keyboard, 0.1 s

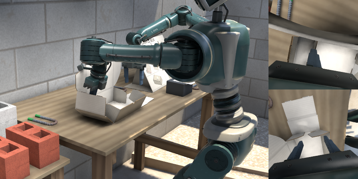R 17 487 1682, 3 100 1, 88 -2 -48, 71. L -173 533 1510, -23 96 14, 50 -1 86, 0. Base. Camera 1398, 1 30 95, 100 -4 0

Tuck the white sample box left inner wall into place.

R> f9 w1
